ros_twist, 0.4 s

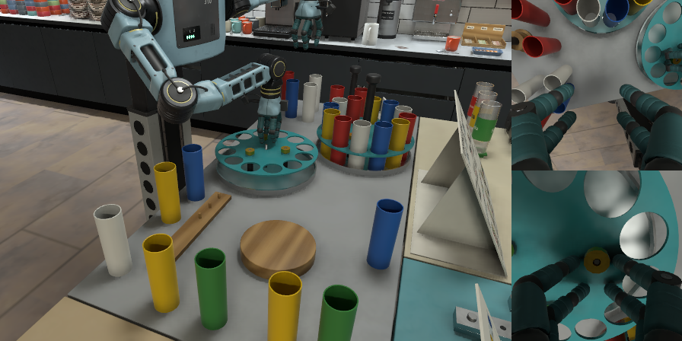R 372 21 87, 0 0 -100, -33 94 0, 35, tips 18 -26 131, 19 25 131, -19 17 129, -19 -16 129. L 348 272 330, 0 0 -100, -5 -100 0, 50, tips 19 33 131, 19 -33 131, -19 -33 131, -19 33 131. Base. Camera 969 -907 593, -50 71 -50, 82 58 0

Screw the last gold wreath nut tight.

right_twist: {linear: {x: -0.007, y: 0.011, z: -0.001}, angular: {x: 0.00, y: 0.00, z: 0.72}}
right_gripper: {position: 0.037}
right_thumb: {thumb_x: 0.000, thumb_y: 0.004, thumb_z: 0.000}
right_index: {index_x: 0.000, index_y: -0.006, index_z: 0.000}
right_middle: {middle_x: 0.000, middle_y: 0.008, middle_z: 0.002}
right_ring: {ring_x: 0.000, ring_y: -0.009, ring_z: 0.001}
left_twist: {linear: {x: 0.000, y: 0.000, z: 0.000}, angular: {x: 0.00, y: 0.00, z: 0.00}}
left_gripper: {position: 0.050}
left_thumb: {thumb_x: 0.000, thumb_y: 0.000, thumb_z: 0.000}
left_index: {index_x: 0.000, index_y: 0.000, index_z: 0.000}
left_middle: {middle_x: 0.000, middle_y: 0.000, middle_z: 0.000}
left_ring: {ring_x: 0.000, ring_y: 0.000, ring_z: 0.000}
cmd_vel: {linear: {x: 0.000, y: 0.000}, angular: {z: 0.000}}
